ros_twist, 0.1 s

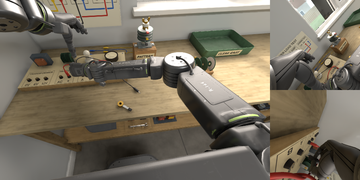R 596 214 81, 89 22 -40, -24 97 1, 2, tips 15 28 90, 15 47 92, 5 38 52, -8 36 47, -18 35 43. L 487 120 281, 23 -7 -97, -92 29 -24, 81, tips 12 11 103, 18 -89 104, 3 -90 105, -11 -90 102, -24 -88 86. Base. Camera 126 -9 484, 58 -9 -81, -15 -99 0

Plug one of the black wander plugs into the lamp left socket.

right_twist: {linear: {x: -0.002, y: 0.000, z: -0.021}, angular: {x: 0.00, y: 0.00, z: 0.00}}
right_gripper: {position: 0.000}
right_thumb: {thumb_x: 0.000, thumb_y: 0.000, thumb_z: 0.000}
right_index: {index_x: 0.000, index_y: 0.000, index_z: 0.000}
right_middle: {middle_x: 0.000, middle_y: 0.000, middle_z: 0.000}
right_ring: {ring_x: 0.000, ring_y: 0.000, ring_z: 0.000}
right_little: {little_x: 0.000, little_y: 0.000, little_z: 0.000}
left_twist: {linear: {x: 0.000, y: 0.000, z: 0.000}, angular: {x: 0.00, y: 0.00, z: 0.00}}
left_gripper: {position: 0.081}
left_thumb: {thumb_x: 0.000, thumb_y: 0.000, thumb_z: 0.000}
left_index: {index_x: 0.000, index_y: 0.000, index_z: 0.000}
left_middle: {middle_x: 0.000, middle_y: 0.000, middle_z: 0.000}
left_ring: {ring_x: 0.000, ring_y: 0.000, ring_z: 0.000}
left_little: {little_x: 0.000, little_y: 0.000, little_z: 0.000}
cmd_vel: {linear: {x: 0.000, y: 0.000}, angular: {z: 0.00}}
